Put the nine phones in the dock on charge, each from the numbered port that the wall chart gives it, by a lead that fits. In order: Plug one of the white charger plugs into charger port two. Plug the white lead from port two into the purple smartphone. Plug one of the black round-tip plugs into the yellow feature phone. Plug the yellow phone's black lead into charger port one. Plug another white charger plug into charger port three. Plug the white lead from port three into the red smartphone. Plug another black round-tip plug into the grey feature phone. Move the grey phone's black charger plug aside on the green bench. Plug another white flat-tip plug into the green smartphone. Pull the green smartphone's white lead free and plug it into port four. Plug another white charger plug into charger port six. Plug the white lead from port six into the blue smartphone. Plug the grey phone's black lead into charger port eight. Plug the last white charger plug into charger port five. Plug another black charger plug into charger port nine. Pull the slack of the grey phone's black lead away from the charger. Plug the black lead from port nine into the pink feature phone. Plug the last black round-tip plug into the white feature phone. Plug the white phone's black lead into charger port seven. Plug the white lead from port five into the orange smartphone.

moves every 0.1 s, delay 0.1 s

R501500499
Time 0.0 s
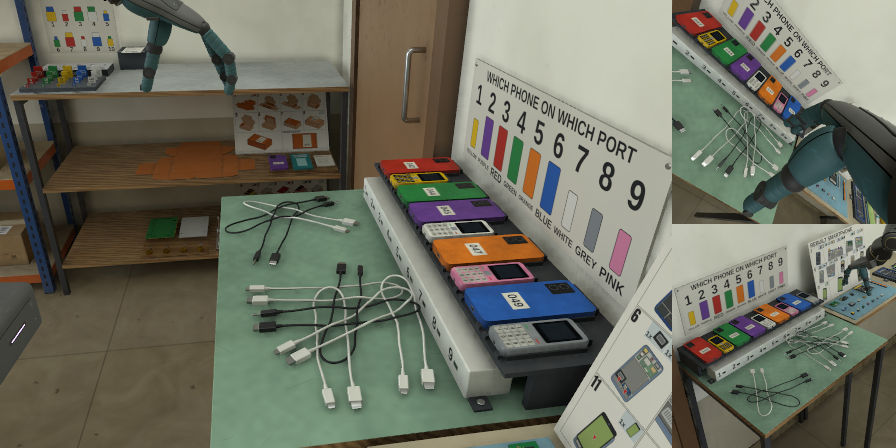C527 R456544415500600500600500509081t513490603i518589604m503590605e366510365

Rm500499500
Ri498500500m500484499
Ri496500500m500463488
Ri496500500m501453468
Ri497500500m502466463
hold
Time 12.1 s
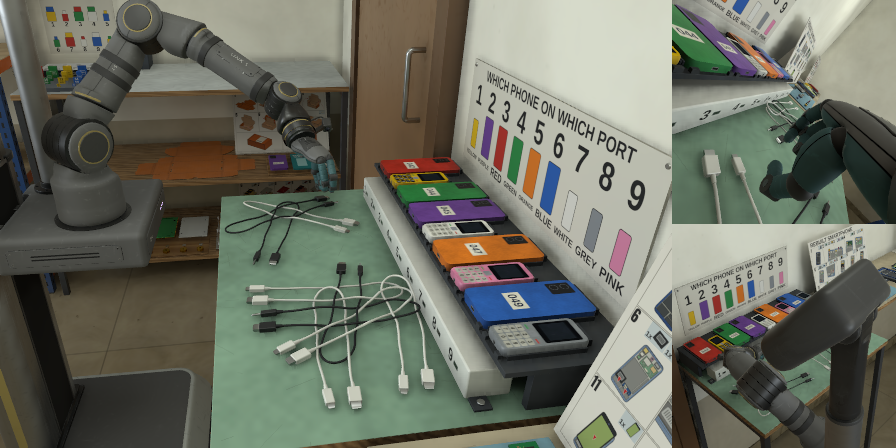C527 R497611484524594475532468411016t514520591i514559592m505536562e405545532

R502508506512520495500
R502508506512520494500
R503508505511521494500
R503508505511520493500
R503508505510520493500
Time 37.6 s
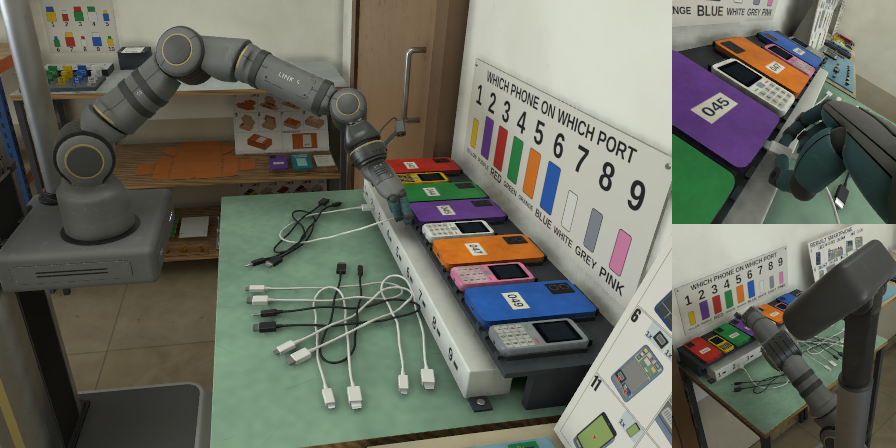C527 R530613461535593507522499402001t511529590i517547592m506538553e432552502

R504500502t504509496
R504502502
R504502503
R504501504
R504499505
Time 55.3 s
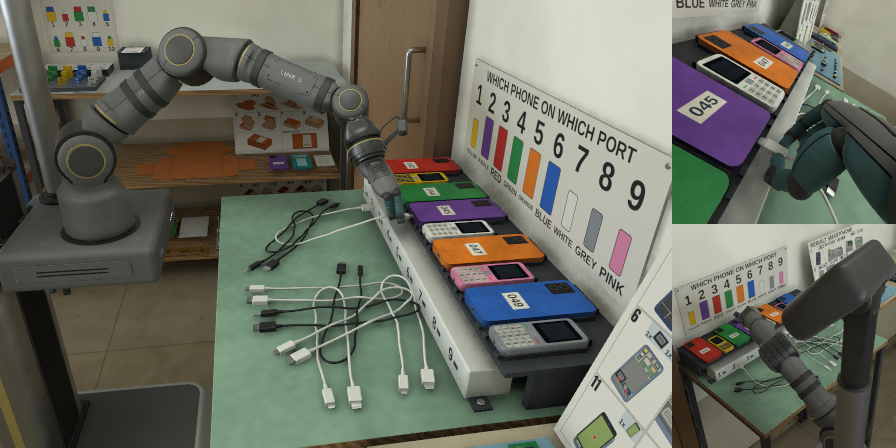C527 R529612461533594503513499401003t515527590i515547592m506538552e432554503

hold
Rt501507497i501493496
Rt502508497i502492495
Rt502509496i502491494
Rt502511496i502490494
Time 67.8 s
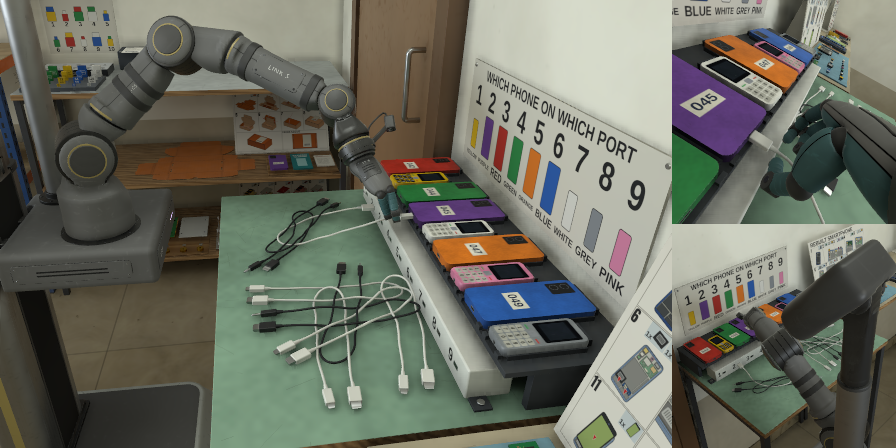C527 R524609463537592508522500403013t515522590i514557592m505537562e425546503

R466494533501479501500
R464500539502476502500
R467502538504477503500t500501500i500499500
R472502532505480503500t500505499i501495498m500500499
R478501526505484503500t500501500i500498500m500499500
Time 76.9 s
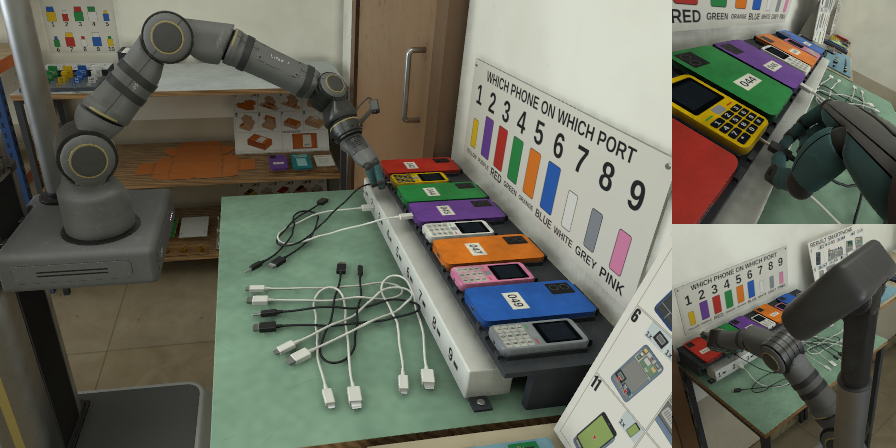C527 R522613497540591505521497402001t515529590i516546592m505538553e423546506

hold
hold
hold
hold
hold
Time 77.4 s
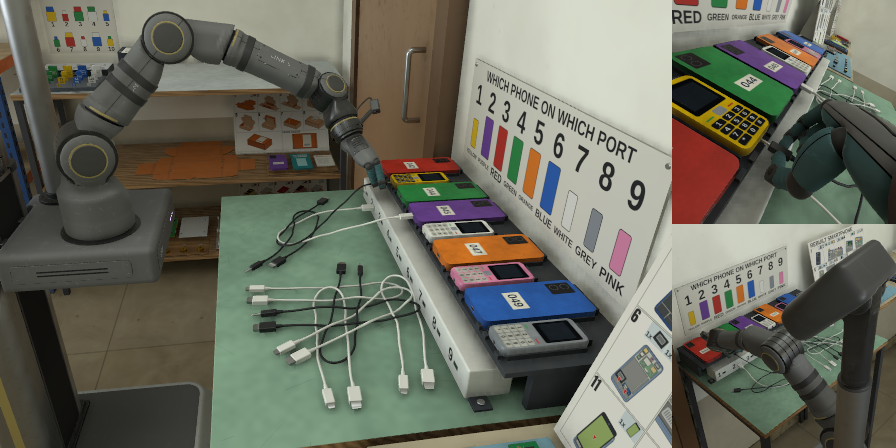C527 R522613497540591505521497402001t515529590i516546592m505538553e423546506

hold
R501500499
R502500499t500505498i501494496
R504500500t501506498
R506500501t501507498i501493497
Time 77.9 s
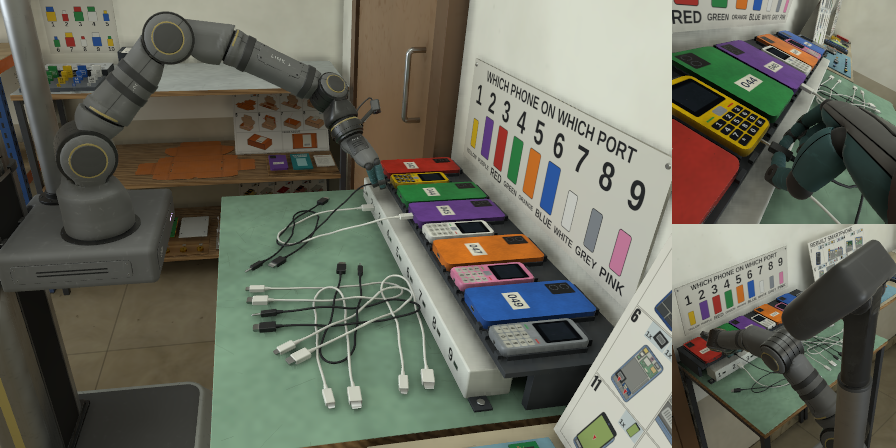C527 R523613497540591505521497402000t515529590i516545591m505538553e423546506

R507500502t502508497i502492496
R508499502t502510496i502490494
R507500502t502511495i502489493m500500499
R508500502t503513494i500487491
R508500501t504514493i503486490
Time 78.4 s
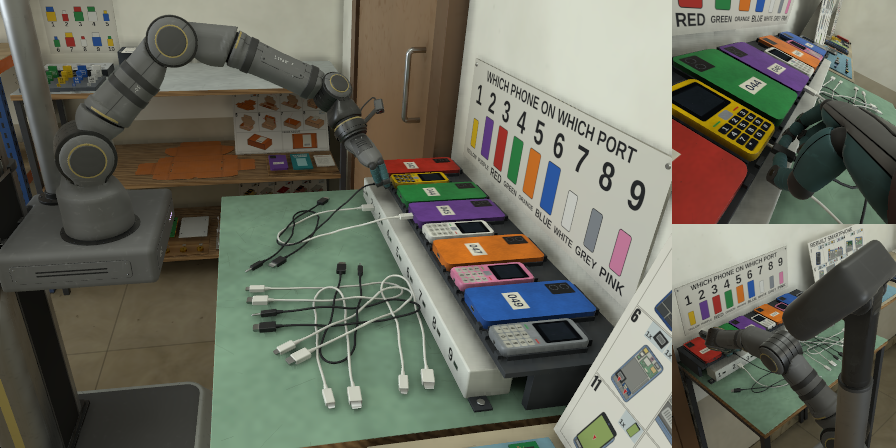C527 R524613497540591505520497402000t513529590i516546592m505538553e425547507

R508500501
Rt504514493
Ri503487491
R505500501
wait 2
R503500500
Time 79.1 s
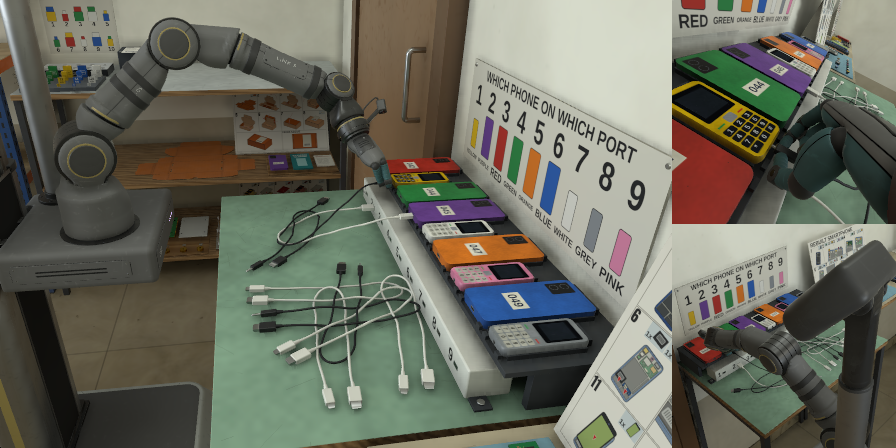C527 R525613497540591505520497402000t513530590i516545591m505538552e426548507

R501500500t504510495i502491494
Rt501504499i500496499
Rt500499500i500501500
Rt500499500
Rt500498499i500502499
Rt500498500i500502500
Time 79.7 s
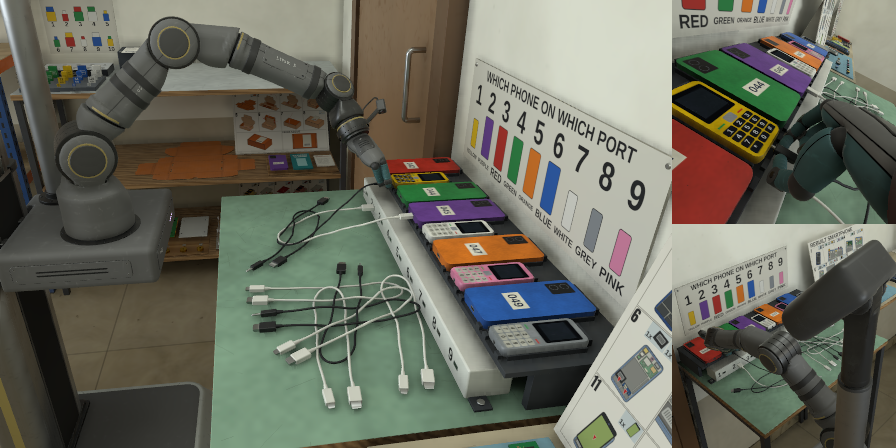C527 R525613497540591505521497402002t513527590i516546591m505538552e425548507

R501499499t500496500i499504500
Ri499504501
Rt500499500i499504501
Rt500502500i499504501
hold
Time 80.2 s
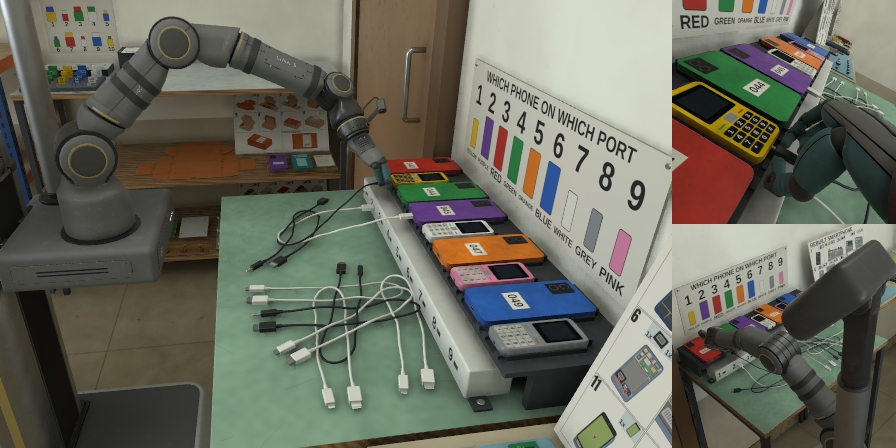C527 R525613497540591505521497402007t512524590i515549590m505538552e425548507

R497500499501500501500
R493500498501501502500
R489500498502501502500i500500501
R487500497502502502500t502503501i500498501m500499510
R487500497502502502500t502505500i500496500
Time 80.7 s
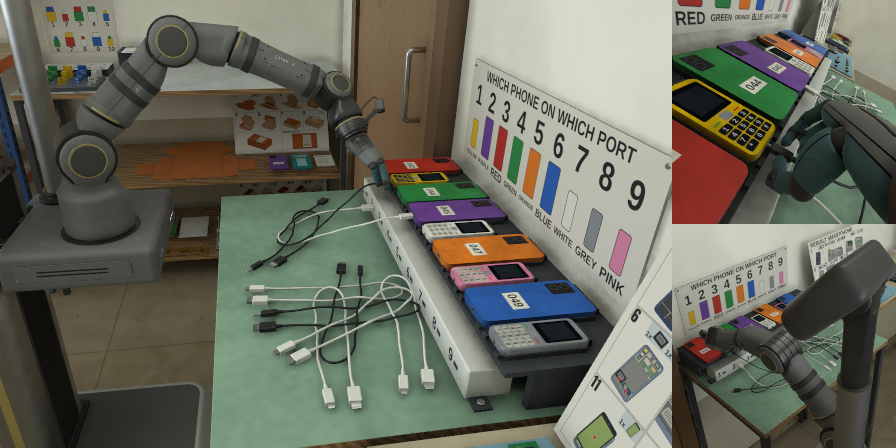C527 R523613497539592506520498402006t512526590i515552592m505537553e424546506

R489499497t502504500i501495500
R492499498501501502500t501501500i501495500
R495499499t501497500i501495500
Rt500497500i500495499
Rt500503499i500496498m500500499
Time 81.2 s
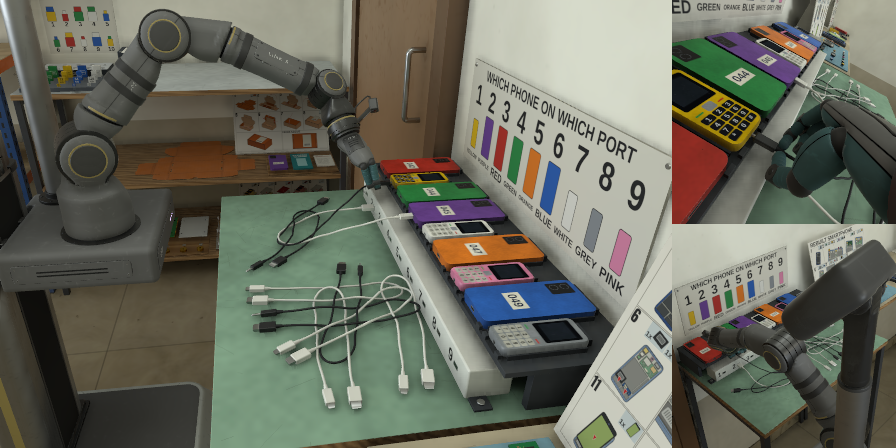C527 R519613496537593507518500402000t515528590i516545592m505536562e422544505

R501499501t500510496i501494495m500500497
R503499502t501514494i502491494
R504499502m500500497
R505499502m500500497
R507499501i502490494
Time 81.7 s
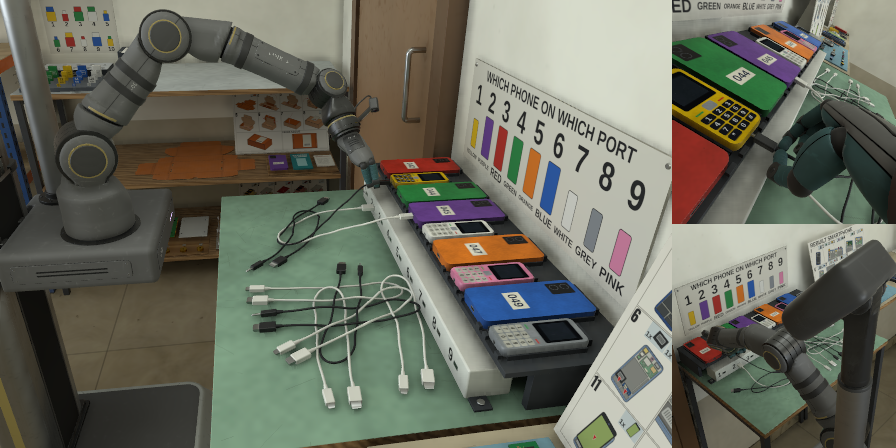C527 R520613497537593507518500402000t514532590i516544591m505537559e422545506

R509499500m500500497
R510499501
R509499502
Rm500500498
hold
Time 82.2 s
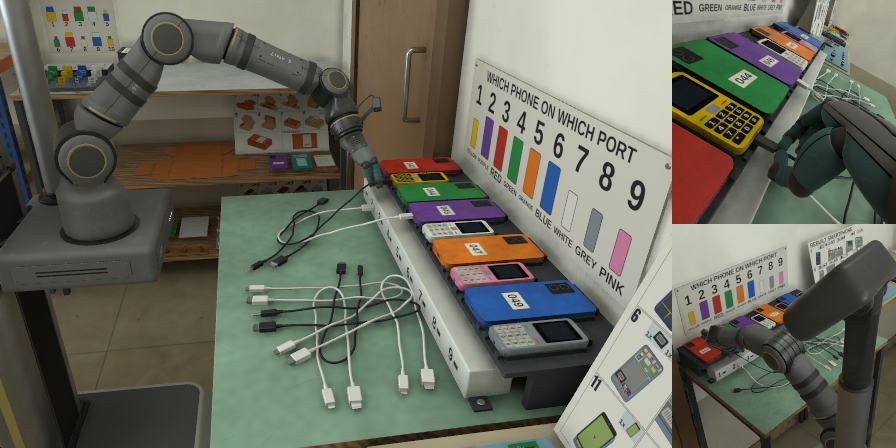C527 R521612497537593507518500402000t514532590i516544591m505537555e423546506

R504500502
R501501501m500501499
R499501500
R498501500
hold
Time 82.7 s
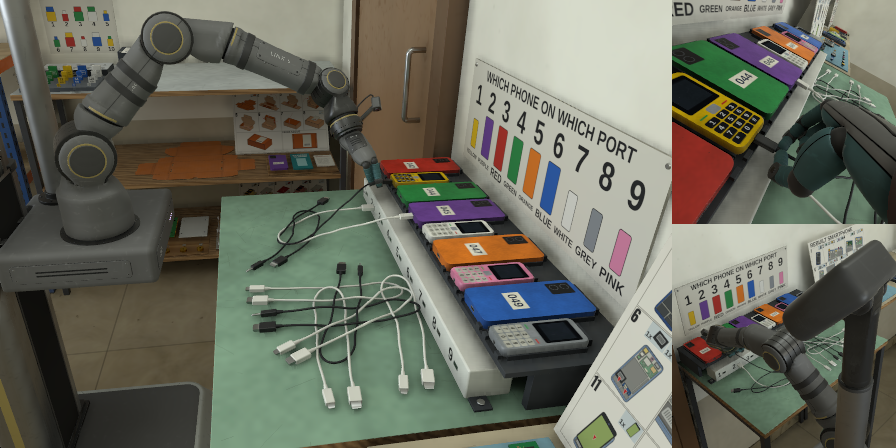C527 R521612497537593507518500402000t514532590i516544591m506538553e423545506

hold
hold
hold
hold
R499499500
hold
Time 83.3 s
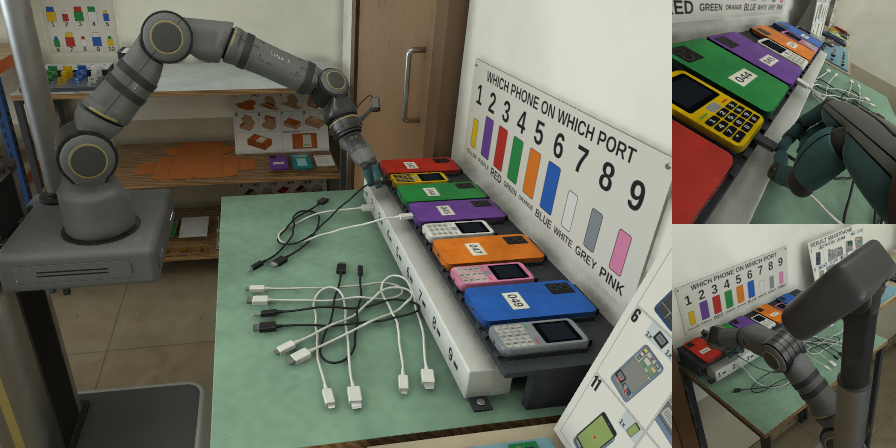C527 R520613497537593507518500402000t514532590i516544591m506538553e423545506

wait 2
Rt502509495i502492494
Rt501501498i500501498m500499504
Rt500492501i498511500m500498506
Rt500488501i498515501m500499508
Rt499488501i498513501
Rt500494500i499506500
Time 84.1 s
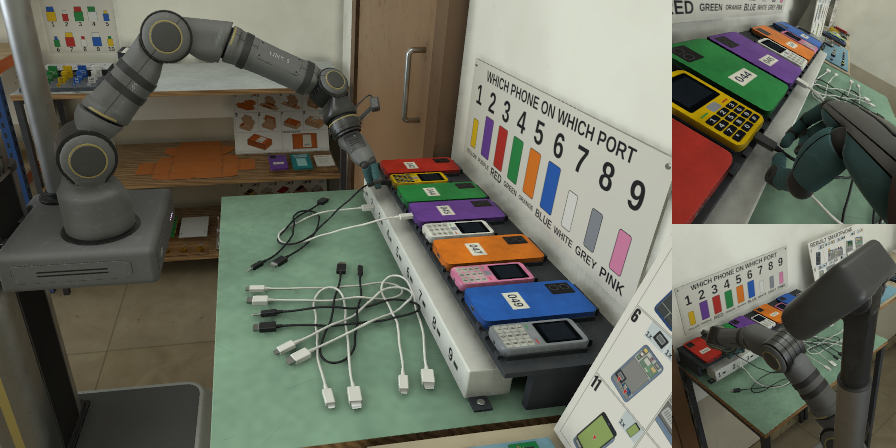C527 R520612497537593507518500402010t514524590i514556591m506536560e422545506

hold
hold
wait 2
R496495499500499500500
R490486499500496500500
R483482500500492500500
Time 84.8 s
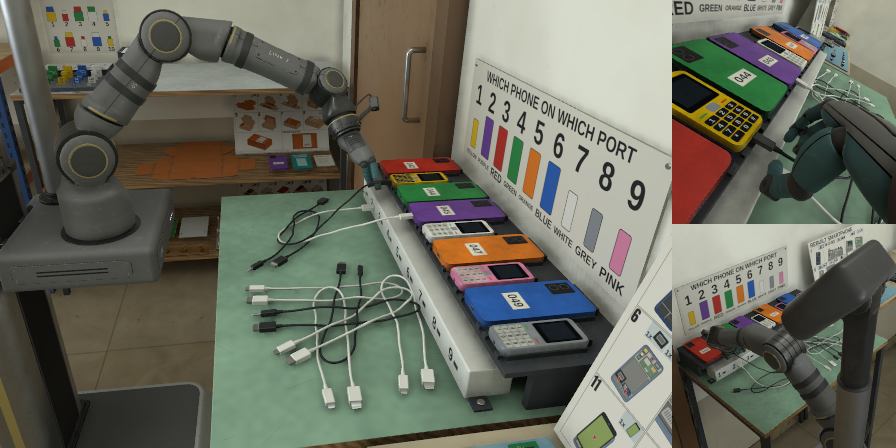C527 R519611497537593508519500402015t514520590i514559591m506536562e421544505

R478486501500486500500
R474493502500481500500
R473498503500479500500
R472500504501477501500
R472501504504476503500
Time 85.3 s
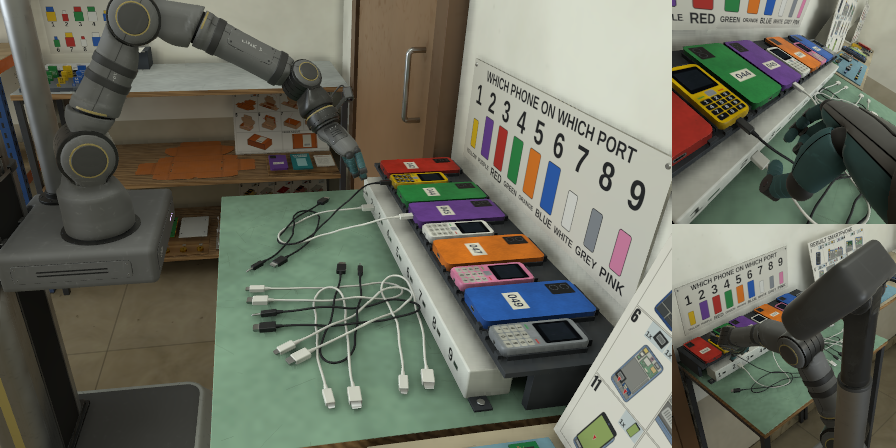C527 R509608498534593516543500410015t514520590i514559591m506536562e408535499

R474501504505478504500
R479500503506481504500
R483500502505485504500
R486500501505487503500
R484501502504486504500
